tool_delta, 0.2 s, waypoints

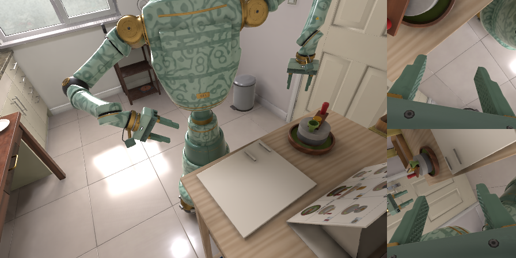R -134 480 538, 81 58 12, -58 81 -7, 62. L 408 516 814, 0 100 0, -91 0 41, 62. Base. Camera 738, -7 66 75, 99 11 0

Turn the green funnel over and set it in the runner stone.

R500499500 L498501500500500500500 B500499500
